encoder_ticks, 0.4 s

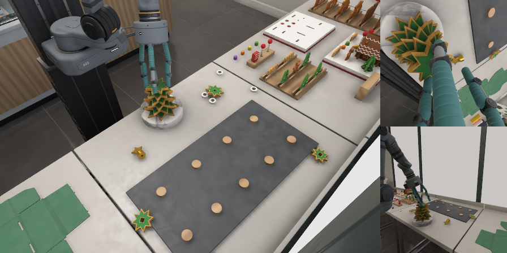R joints -24 1 -4 136 -46 50 -74, 486 65 157, 29 -28 -91, 93 32 20, 69. Torso joints 711. Base. Camera 1048 -295 725, -48 42 -77, 69 72 -3
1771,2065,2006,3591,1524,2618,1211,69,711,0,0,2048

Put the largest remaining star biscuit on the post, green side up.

1773,2065,2005,3603,1524,2602,1219,65,711,0,0,2048
